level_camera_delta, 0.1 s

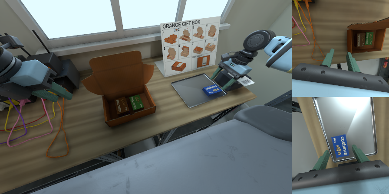R 391 370 379, -17 98 -6, -33 0 94, 72. L -270 245 185, 12 97 19, 99 -14 7, 40. Base. Head -18 53. Camera 448, 0 80 60, 100 0 0

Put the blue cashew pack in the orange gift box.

R503530499500500500500 L500500500 E500500
